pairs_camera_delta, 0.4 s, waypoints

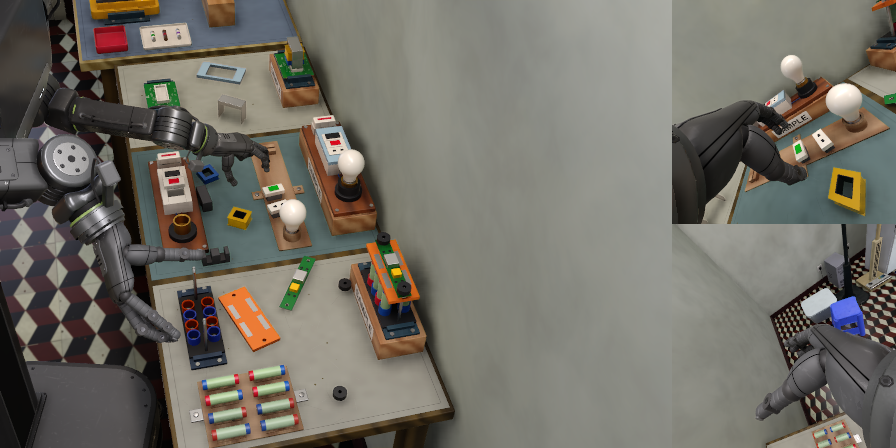R -180 82 1041, 89 33 31, -23 92 -31, 81, tips 13 -10 103, 18 89 104, 3 90 105, -11 90 102, -24 88 86. L -179 -104 1821, 26 65 71, -88 46 -10, 58, tips 13 -4 104, 20 -75 105, 6 -74 106, -9 -34 56, -18 -33 50. Base. Camera 1339, 6 -70 -71

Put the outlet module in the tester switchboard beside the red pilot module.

R: position x=+0 y=+0 z=+0 rotation rx=+0.0 ry=+0.0 rz=-0.1 | L: position x=+55 y=+34 z=+15 rotation rx=-1.7 ry=-4.9 rz=+0.7 grip=-1 thumb thumb_x=+1 thumb_y=+0 thumb_z=+0 index index_x=+0 index_y=-1 index_z=+0 ring ring_x=+0 ring_y=+0 ring_z=+0 little little_x=+0 little_y=+0 little_z=+0 | base forward=+0 left=+0 turn_left=+0.0
